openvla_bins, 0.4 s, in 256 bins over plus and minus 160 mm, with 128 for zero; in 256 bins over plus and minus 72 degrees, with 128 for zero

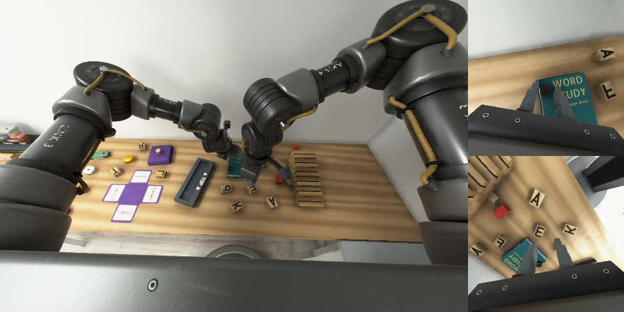R 64 75 525, 0 60 80, -49 70 -53, 34. L -9 -17 702, 23 15 96, 89 36 -27, 32. Base. Camera 1394, 0 -60 -80

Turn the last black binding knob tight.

128 128 128 128 128 128 78 128 128 129 120 125 130 74 128 128 128
